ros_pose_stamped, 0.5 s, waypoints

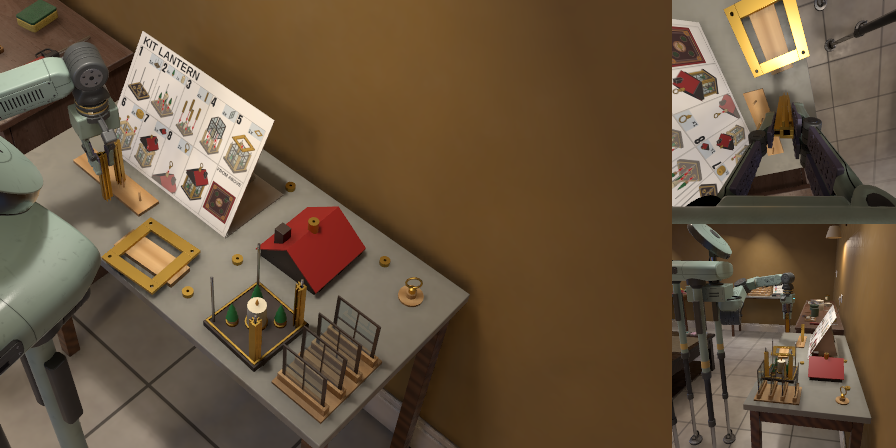R 556 185 213, 1 1 -100, -91 41 0, 19. Base. Camera -303 -812 1504, 59 30 -75, 54 -84 8
pose: {position: {x: 0.5564, y: 0.1854, z: 0.2131}, orientation: {x: -0.543, y: 0.840, z: 0.003, w: 0.005}}
gripper: {position: 0.0191}
base: {forward: 0.0000, left: 0.0000, turn_left: 0.000}

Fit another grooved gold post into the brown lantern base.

pose: {position: {x: 0.5028, y: 0.0008, z: 0.2648}, orientation: {x: -0.595, y: 0.804, z: -0.001, w: 0.000}}
gripper: {position: 0.0097}
